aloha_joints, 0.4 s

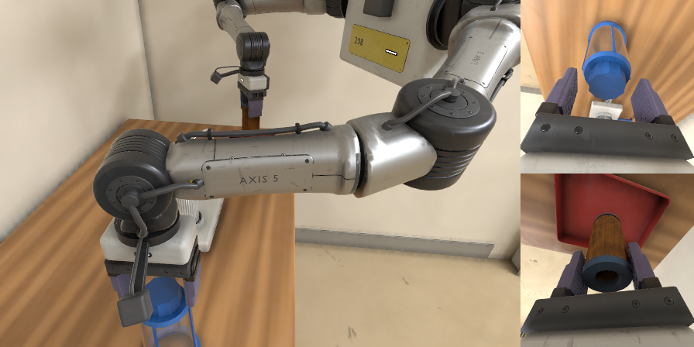R joints 79 52 -103 137 -110 81 -92, 332 -190 155, 0 0 -100, 0 -100 0, 53. L joints 73 36 -74 53 76 -87 81, 670 370 165, 0 0 -100, 91 -42 0, 73. Torso joints 388. Base. Camera 673 683 529, -34 -77 -54, -93 38 4
[1.280, 0.627, -1.287, 0.931, 1.321, -1.521, 1.412, 0.78, 1.384, 0.899, -1.798, 2.391, -1.927, 1.407, -1.607, 0.57, 0.388, 0.000, 0.000, 0.000]

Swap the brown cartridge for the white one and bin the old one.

[1.257, 0.616, -1.280, 0.912, 1.309, -1.501, 1.505, 0.58, 1.384, 0.900, -1.798, 2.392, -1.926, 1.407, -1.607, 0.46, 0.389, 0.000, 0.000, 0.000]
